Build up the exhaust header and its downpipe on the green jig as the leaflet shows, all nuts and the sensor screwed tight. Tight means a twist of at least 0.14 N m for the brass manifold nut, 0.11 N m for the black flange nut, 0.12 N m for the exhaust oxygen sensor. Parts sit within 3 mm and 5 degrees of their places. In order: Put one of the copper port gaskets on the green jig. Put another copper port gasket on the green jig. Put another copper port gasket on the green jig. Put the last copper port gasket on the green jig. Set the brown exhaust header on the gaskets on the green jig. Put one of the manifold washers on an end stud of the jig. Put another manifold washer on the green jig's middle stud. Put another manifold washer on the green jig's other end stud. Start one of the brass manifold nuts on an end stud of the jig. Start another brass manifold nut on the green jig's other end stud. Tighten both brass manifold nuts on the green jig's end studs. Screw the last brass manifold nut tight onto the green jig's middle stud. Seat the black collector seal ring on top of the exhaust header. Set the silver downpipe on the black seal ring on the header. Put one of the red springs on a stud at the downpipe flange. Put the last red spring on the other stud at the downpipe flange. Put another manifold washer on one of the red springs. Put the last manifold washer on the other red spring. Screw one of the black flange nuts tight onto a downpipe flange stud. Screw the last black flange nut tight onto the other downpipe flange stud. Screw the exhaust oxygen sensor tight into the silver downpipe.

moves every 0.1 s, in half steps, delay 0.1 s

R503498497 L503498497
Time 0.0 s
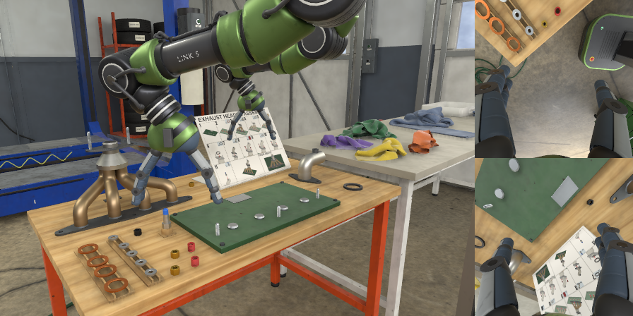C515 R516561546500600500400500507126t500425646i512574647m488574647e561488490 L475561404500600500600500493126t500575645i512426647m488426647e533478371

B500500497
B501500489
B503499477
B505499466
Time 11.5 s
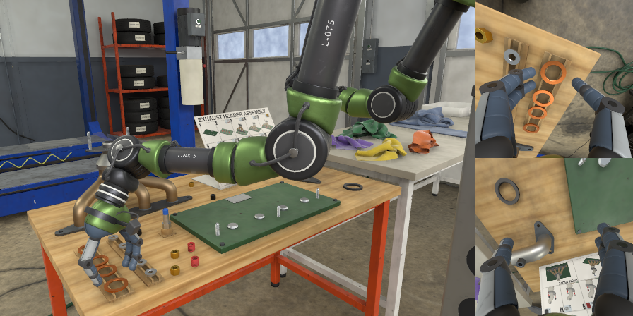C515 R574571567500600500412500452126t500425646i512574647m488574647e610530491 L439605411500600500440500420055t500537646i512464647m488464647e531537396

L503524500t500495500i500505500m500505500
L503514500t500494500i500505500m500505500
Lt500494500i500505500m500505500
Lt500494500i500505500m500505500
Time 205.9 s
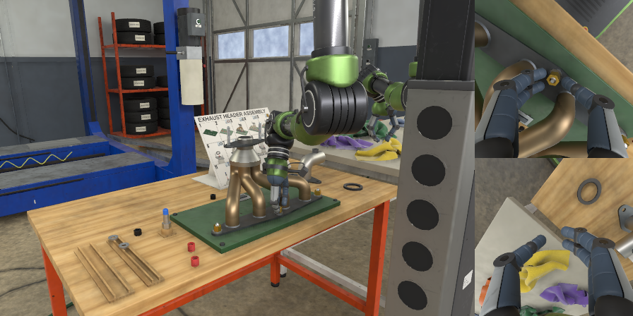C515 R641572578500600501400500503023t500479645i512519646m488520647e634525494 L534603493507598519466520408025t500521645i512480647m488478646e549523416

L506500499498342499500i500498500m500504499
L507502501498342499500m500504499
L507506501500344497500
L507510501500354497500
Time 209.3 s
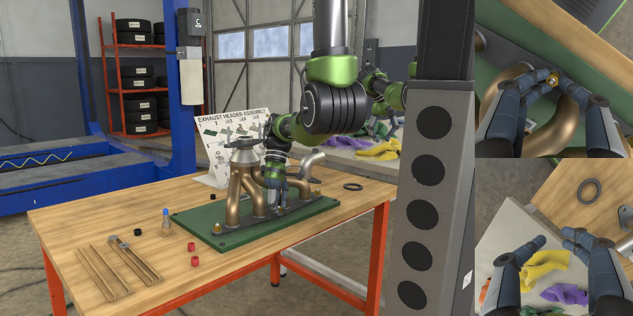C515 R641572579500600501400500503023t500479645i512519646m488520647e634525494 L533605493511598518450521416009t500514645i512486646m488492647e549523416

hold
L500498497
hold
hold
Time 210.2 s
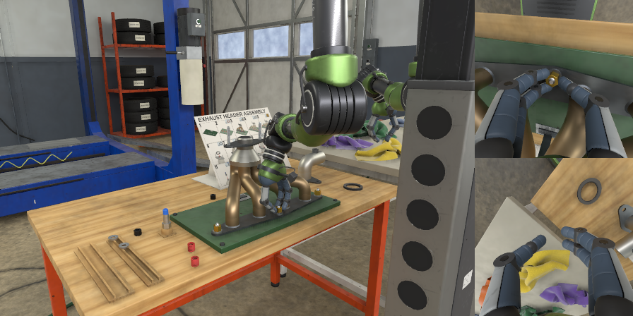C515 R641572579500600501400500503023t500479645i512519646m488520647e634525494 L533605494516598512423520439010t500515645i512485647m488491647e548523415

L501498496t500503500i500497500m500497500
Lt500504500i500496500m500496500
Lt500506500i500495500m500489499
L502496497500494500500t500507500m500489499
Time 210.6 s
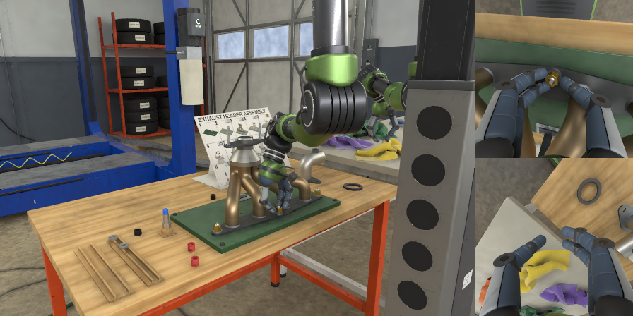C515 R641572579500600501400500503023t500479645i512519646m488520647e634525494 L532605494516598513423520440017t500518645i512481647m488487647e548523415

L502492497500466500500t500506500i500500499m500490499
L504486498501432498500t500502501i500502500m500495500
L504486498501394498500t500498500
L506490499500366500500t500497500
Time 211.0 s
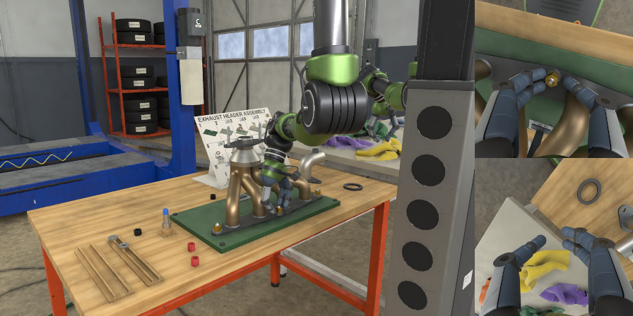C515 R641572578500600501400500503023t500479645i512519646m488520647e634525494 L533604493513598516436520426027t500524645i512480646m488480646e548523415

L507496501498350499500
L508498499498344499500
L508498499498342499500m500502500
L508498499498342499500i500498500
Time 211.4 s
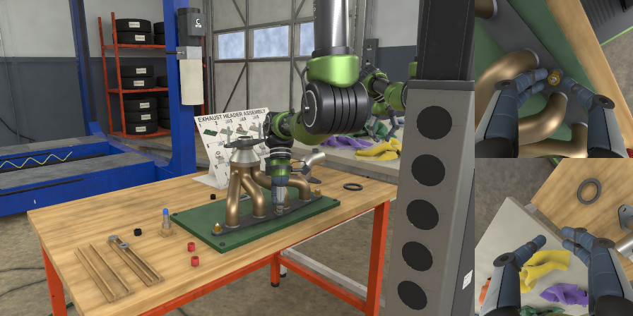C515 R641572579500600501400500503023t500479645i512519646m488520647e634525494 L534603493501598521496521402025t500521645i512482646m488477646e549523416

L507498501498342499500i500497500m500503500
L507500501500342497500i500499500
L506500502500342497500
L505500504500340497500
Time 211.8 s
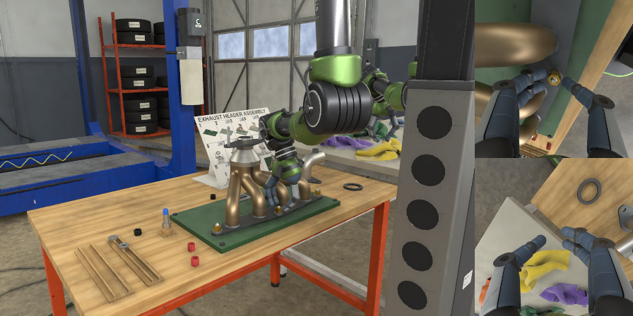C515 R641572579500600501400500503023t500479645i512519646m488520647e634525494 L534603494483598513577521440024t500521645i512480646m488480646e550523416

L502502504500340497500
L502504504501342498500
L500508503501354498500
L500510503501374498500
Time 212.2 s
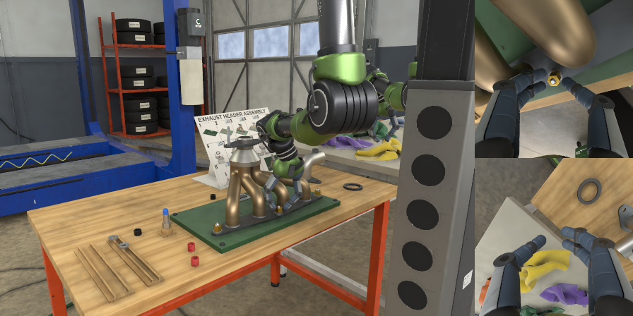C515 R641572579500600501400500503023t500479645i512519646m488520647e634525494 L534603494479598496596521518024t500521645i512480646m488480646e552523414

L499510502501412498500
hold
hold
L501500498i500498500
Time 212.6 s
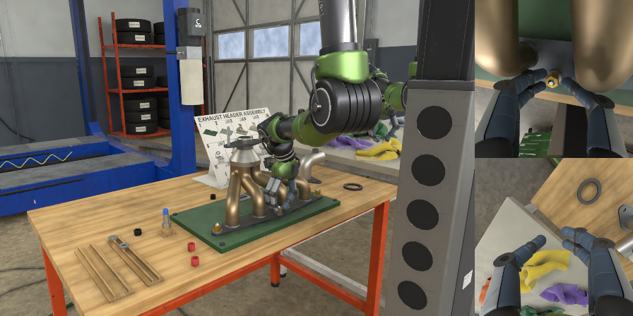C515 R641572579500600501400500503023t500479645i512519646m488520647e634525494 L534605495484598487578520559023t500521645i512481646m488480646e553522412

hold
hold
L500498500502496501500t500496500i500503500m500504500
L500498500502494501500i500504500
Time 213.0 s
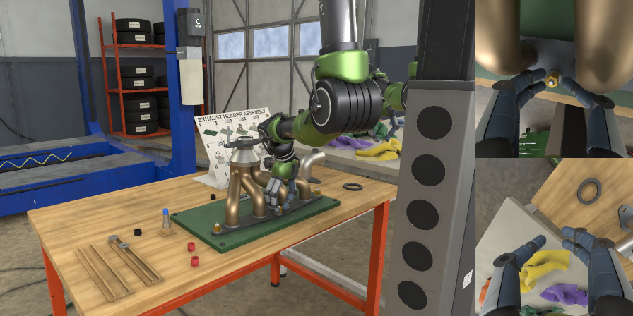C515 R641572579500600501400500503023t500479645i512519646m488520647e634525494 L534605495484598487577520560024t500521645i512480646m488480646e553522412

L500498500502492501500t500496500m500504500
Lt500496500i500504500m500501500
Lt500496500i500504500m500499500
Lt500496500i500504500
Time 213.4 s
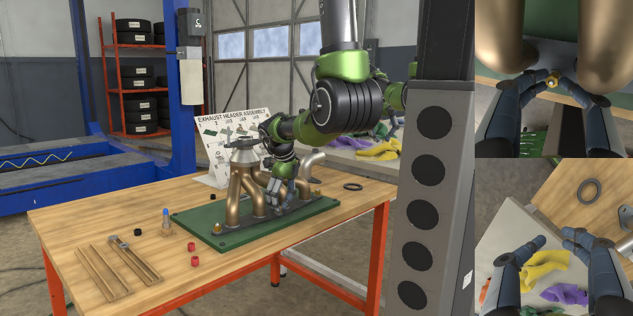C515 R641572579500600501400500503023t500479645i512519646m488520647e634525494 L534605495484598487575520563015t500516645i512484646m488483647e553522411

Lt500498500i500499500
L501500498500506500500t500495498i500504499m500505499
L501500496500534500500t500491496i500508497m500509497
L502500494500568500500t500490496i500509497m500510497
L502500494500606500500t500490496i500509497
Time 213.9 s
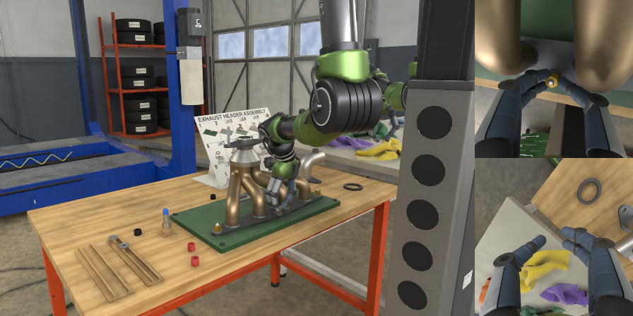C515 R641572579500600501400500503023t500479645i512519646m488520647e634525494 L534605495483598489579520557011t500513645i512486646m488484646e553522411

L502500491500632500500
L502500491498650499500t500488495i500508497m500509497
L499500492498658499500t500487494i500509496m500510496
L496500492498660499500t500485493i500510496m500511496
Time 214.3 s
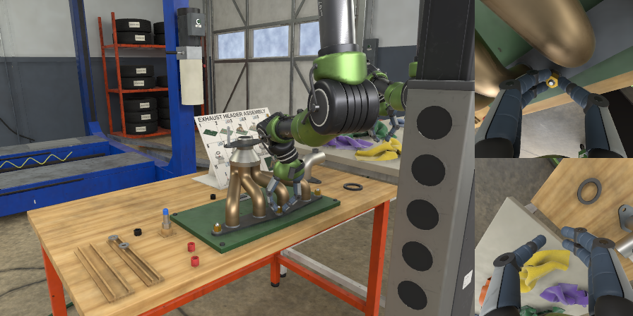C515 R641572579500600501400500503023t500479645i512519646m488520647e634525494 L535605494479598502598521494010t500513645i512487646m488485646e552523414

L496498492498660499500
L495498493498660499500
L494498495497660500500
L492498497499660502500
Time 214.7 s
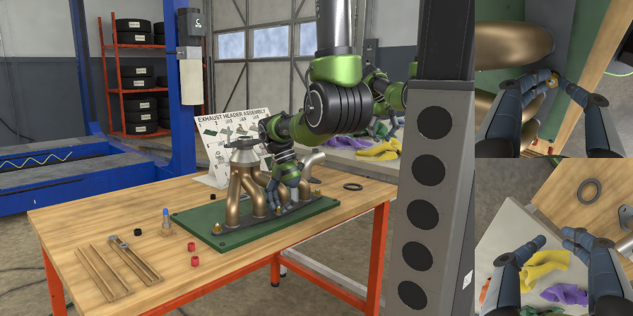C515 R641572579500600501400500503023t500479645i512519646m488520647e634525494 L534605493487598516568521429010t500513644i512488646m488485646e551523417

L491498498499660502500
L490498500499662502500
L490498503499660502500
L490498503500648503500
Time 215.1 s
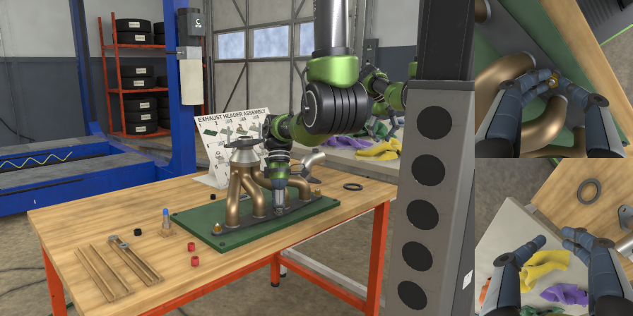C515 R641572579500600501400500503023t500479645i512519646m488520647e634525494 L533605493505598520481521404010t500513644i512488646m488485646e549524417

L492498504500630503500
L493498502500590503500
L496498502500552503500
Lt500491497i500507497m500507498
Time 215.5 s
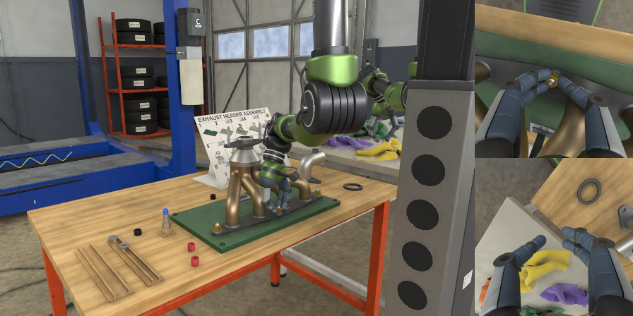C515 R641572579500600501400500503023t500479645i512519646m488520647e634525494 L533605493516598513427520435009t500512644i512487646m488485646e548523416

Li500508497m500508498
Lt500489496i500510496m500509497
Lt500487494i500511495m500511496
Lt500490496i500509497m500508497
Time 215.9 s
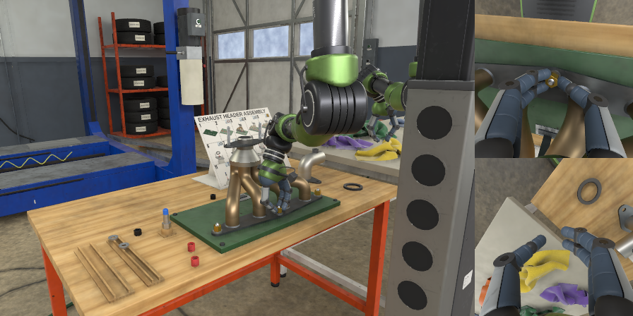C515 R641572579500600501400500503023t500479645i512519646m488520647e634525494 L533605493516598512423520439010t500513645i512487646m488485646e548523415

Lt500497499i500503499m500503499
L500498500t500501500i500499500m500499500
Lt500502500i500498500m500498500
L500498500500500500500t500503500i500497500m500497500
Lt500504500i500496500m500496500
L500496500500496500500
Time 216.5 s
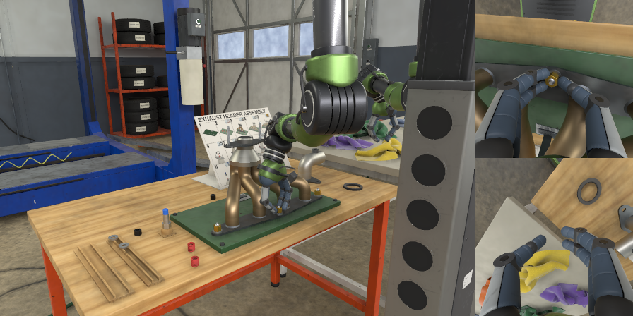C515 R641572579500600501400500503023t500479645i512519646m488520647e634525494 L533605493516598512423520439015t500515645i512484647m488483647e548523415

L501492498500466500500i500497500m500497500
L502486497500432500500i500499500m500497500
L505488497500392500500m500496500
L508492496500366500500
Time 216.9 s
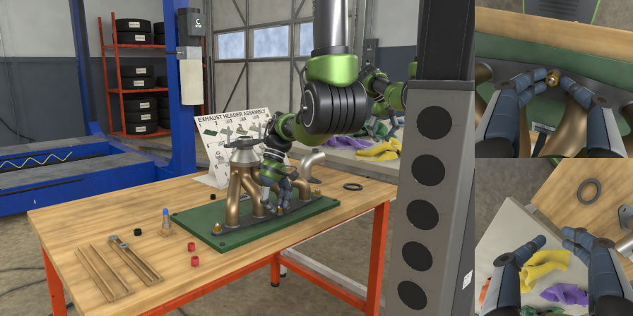C515 R641572579500600501400500503023t500479645i512519646m488520647e634525494 L533604493515598514431520430020t500518645i512481647m488482646e548523415

L508496496500350500500m500496501
L507498498498344499500
L507498498498342499500m500501501
L508498499498342499500i500499500m500502500
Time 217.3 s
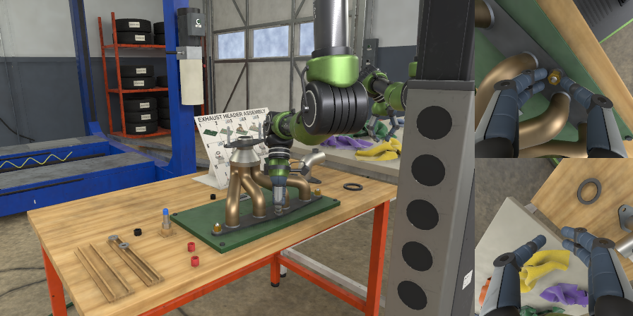C515 R641572579500600501400500503023t500479645i512519646m488520647e634525494 L533603493501598521496521402022t500519645i512482646m488478647e549523417

L509500502498342499500m500503500
L507500501498342499500t500501500i500499500
L506500502500340497500
L505500504500340497500
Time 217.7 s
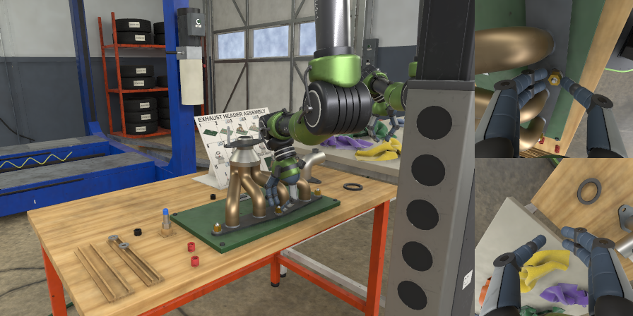C515 R641572579500600501400500503023t500479645i512519646m488520647e634525494 L534603494485598515570521432021t500519645i512481646m488480647e550523417

L503502502500340497500
L503504502500344497500t500501500
L502508501501354498500
L500510503501372498500m500499500
